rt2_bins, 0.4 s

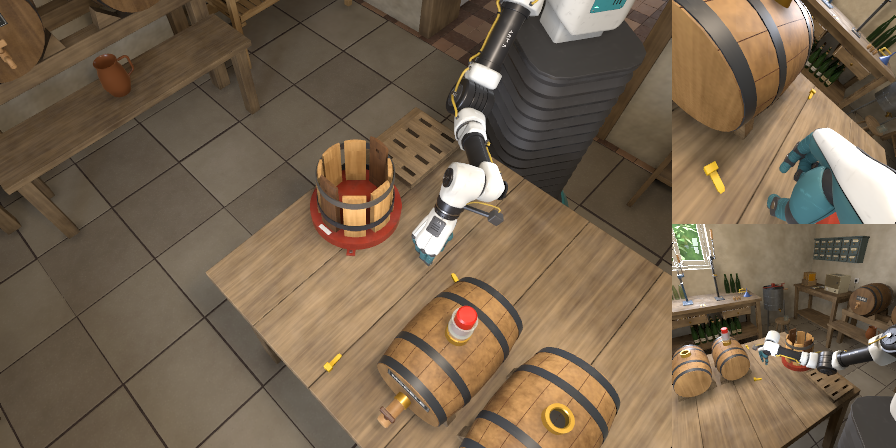R 522 -531 864, -7 11 -99, 61 -78 -13, 17, tips 15 24 124, 15 69 126, 6 44 75, -10 40 66, -21 39 60. Base. Camera 1023 -812 1909, -52 5 -85, 17 98 -5

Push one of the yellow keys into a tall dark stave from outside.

0 148 153 110 126 108 77 209 128 128 128 128 128 128 128 128 128 128 128 128 128 128 128 128 128 128
